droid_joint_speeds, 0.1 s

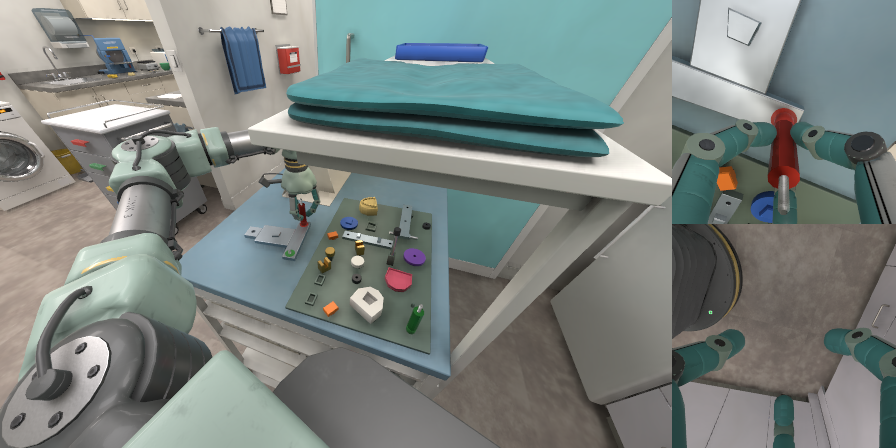R joints 87 102 -79 138 -123 117 -91, 234 -440 57, 0 0 -100, -3 -100 0, 70, tips 0 -43 147, 38 22 147, -37 21 147. L joints 102 65 -100 91 -121 110 65, 486 439 59, 0 0 -100, 26 97 0, 14, tips 0 15 146, 13 -8 146, -14 -7 146. Torso joints 302. Base. Head 34 40. Camera 94 48 477, 63 43 -65, 56 -83 0

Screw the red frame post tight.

[0.00, 0.00, 0.00, 0.00, 0.00, 0.00, 0.00, 0.50, 0.000, 0.000, 0.000, 0.000, 0.000, 0.000, 0.000, 0.000, 0.000, 0.12, -0.01, -0.18, -0.01, 0.11, -0.09, -1.95, 1.00, 0.000, -0.001, -0.009, 0.000, 0.000, 0.000, 0.011, -0.008, 0.000, 0.000, 0.000, 0.000, 0.00, 0.00, 0.00]
